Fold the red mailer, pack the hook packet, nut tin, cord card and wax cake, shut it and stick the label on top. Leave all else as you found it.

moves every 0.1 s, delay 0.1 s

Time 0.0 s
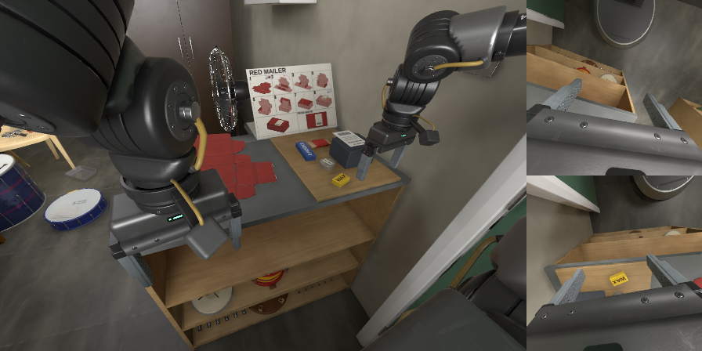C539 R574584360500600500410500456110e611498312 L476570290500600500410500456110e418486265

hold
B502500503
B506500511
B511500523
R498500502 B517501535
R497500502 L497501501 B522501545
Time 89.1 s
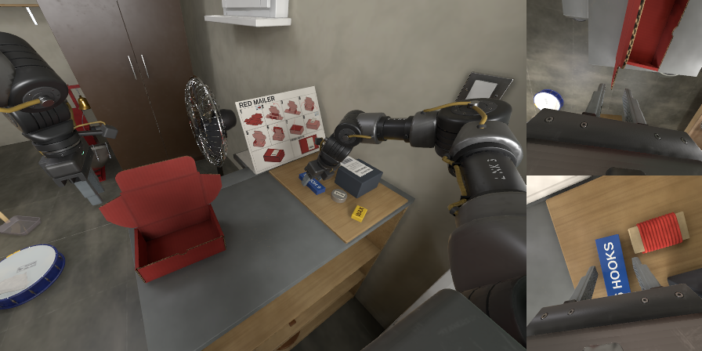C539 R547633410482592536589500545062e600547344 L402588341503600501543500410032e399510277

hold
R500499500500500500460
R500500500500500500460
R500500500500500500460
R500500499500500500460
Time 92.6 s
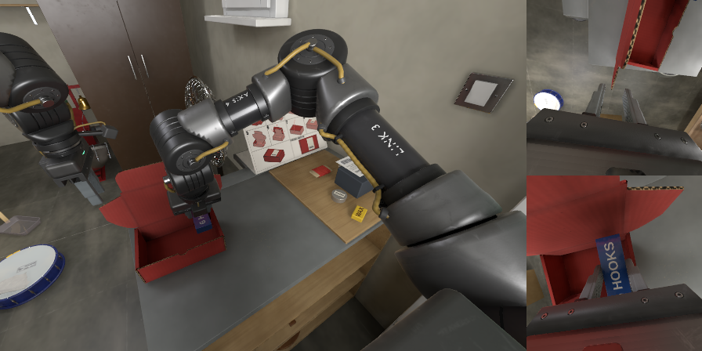C539 R449611347483592536590500543039e510522337 L402588341503600501543500410032e399510277

R445514476
R465515485
R486512494
R500510500
R503511500
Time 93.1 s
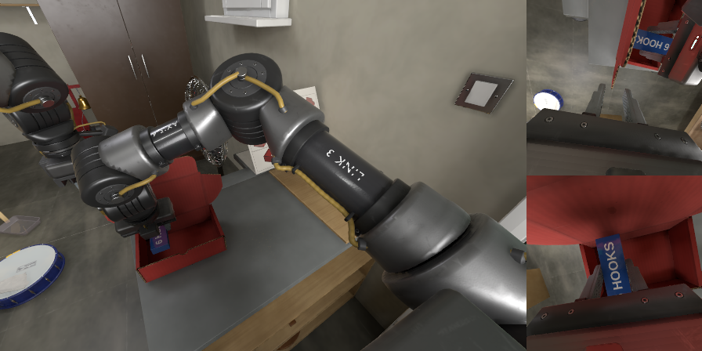C539 R430616338483592536590500543039e496528329 L402588342503600501543500410032e399510277

R502515500
R500521499
R500527499e496523504
R500529500
R501526500
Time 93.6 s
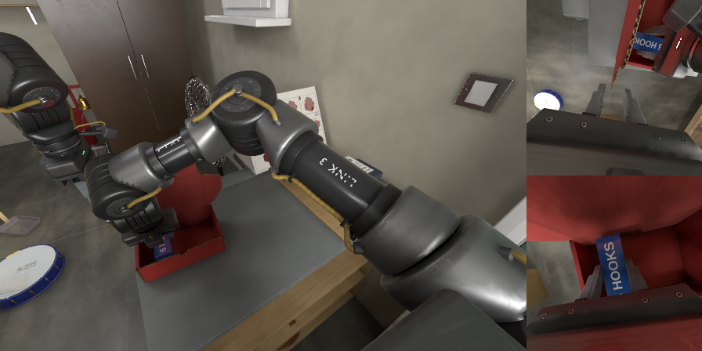C539 R431627338483592536590500543039e494537330 L402588342503600501543500410032e399510277

R501521500
R501516499
R500510500
R500506500
R500503500501500500510
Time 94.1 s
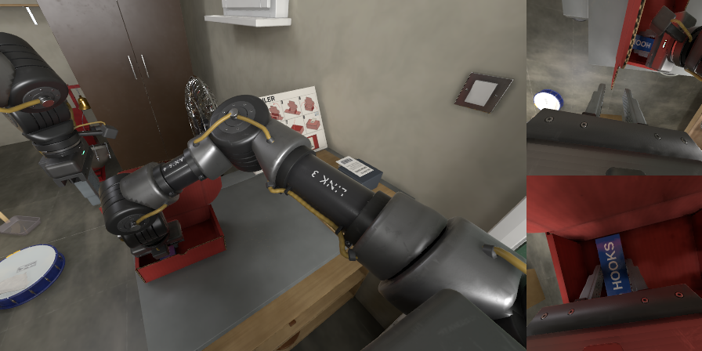C539 R431635338482592536590500543039e493542331 L402588341503600501543500410032e399510277

hold
R501500500500500500500
hold
hold
R500500500
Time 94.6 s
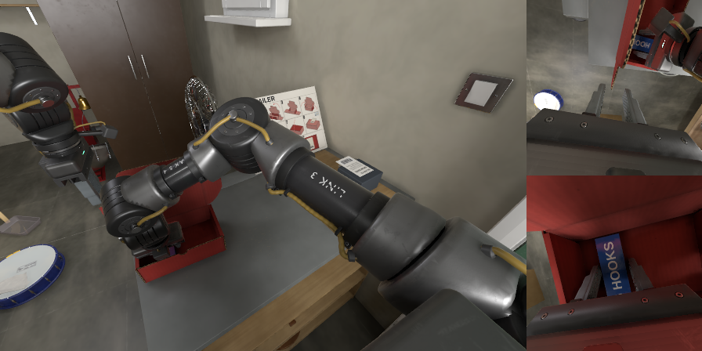C539 R431636338482591537590500543049e493543331 L402588341503600501543500410032e399510277

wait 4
R500499499
hold
hold
hold
R500476500
R501452501
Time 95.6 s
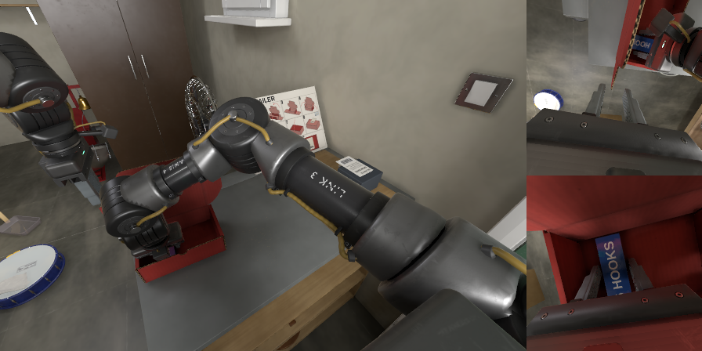C539 R431636338483591536590500543049e493541330 L402588341503600501543500410032e399510277

R504435502
R511435504
R530452514e534462512
R551474524
R565491531
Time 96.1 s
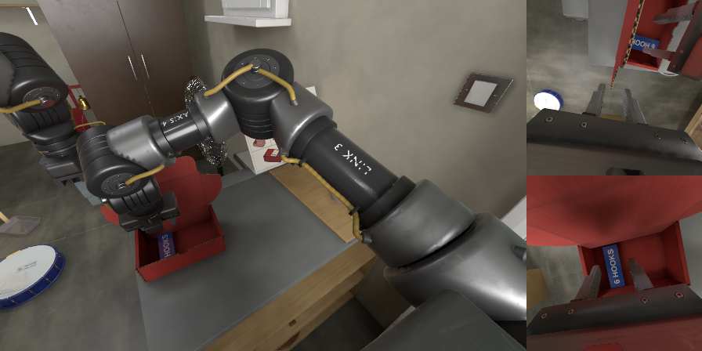C538 R438609342482591537590500543049e507522336 L402588342503600501543500410032e399510278

R568497532
R568499532499505499500e560486521
R568499531499510499503e557483513
R567498530499514499500e554487510
R568498530499516498508e554496510
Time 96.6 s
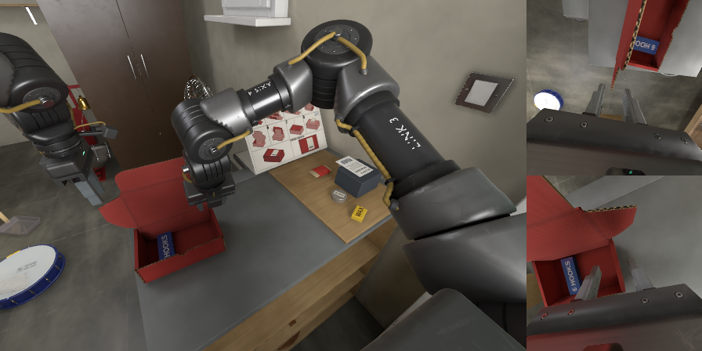C539 R471607357485592537593500536052e536517345 L402588341503600501543500410032e399510277

R569498531499518498500e553499508
R570501531499519499505e553502505
R570504527500519499500
R570506523501518499506
R571508521501518499500
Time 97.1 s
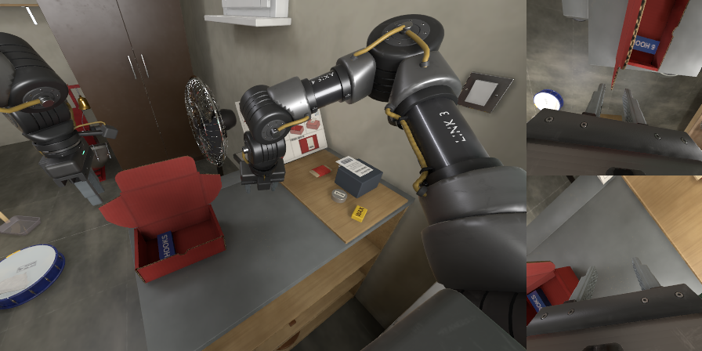C539 R505607371498592539600499506068e563518348 L402588341503600501543500410032e399510277

R572509522502518499505e551511497
R572511521502518499500e549511494
R572510521503518499505e548511491
R571510521503518499500
R571509521504518499500
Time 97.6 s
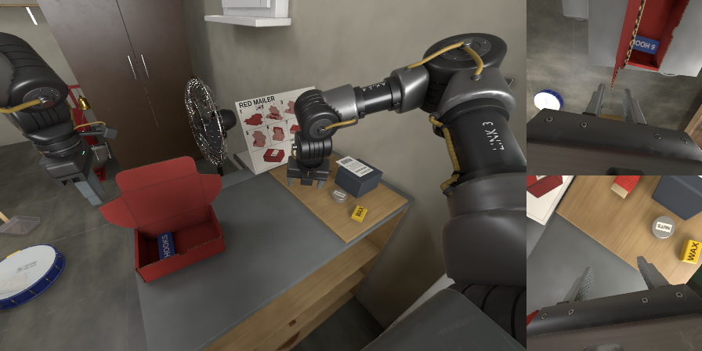C539 R537612380510591540598499479078e583523345 L402588341503600501543500410032e399510277

R571510521504517499500
R568509519504516499500
R545506512503511499500
R518502505
hold
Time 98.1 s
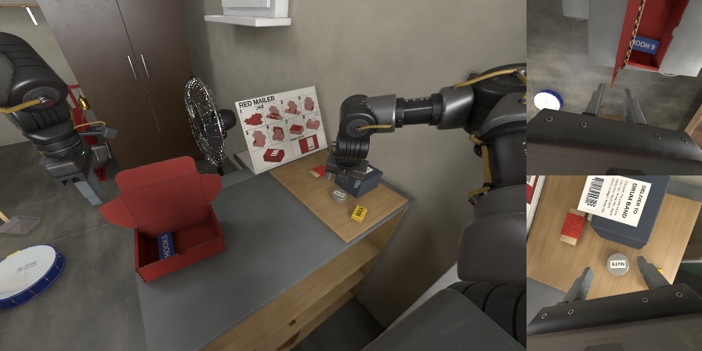C539 R568616389522589541588500453078e603532339 L402588341503600501543500410032e398510277

hold
hold
hold
R499510501e496501503
R497521502e493506506
